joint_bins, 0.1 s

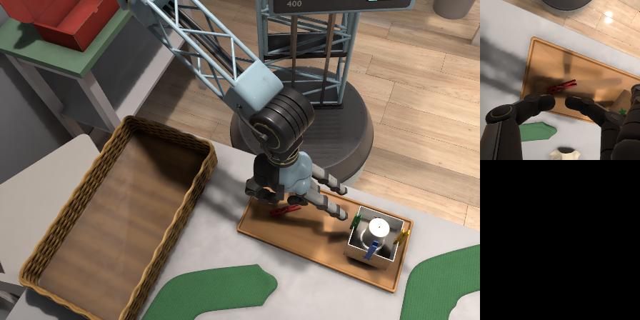R joints 63 69 73 119 -82 62 -32, 637 -92 62, 9 2 -100, 9 100 3, 15, tips 0 -20 158, 30 124 157, 0 18 161, -30 125 157. Torso joints 512. Camera 1000 -106 889, -49 -9 -87, -3 100 -9

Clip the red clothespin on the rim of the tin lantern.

122 125 125 130 123 132 110 26 128 128 128 128 128 128 128 128 128 128 128 128 128
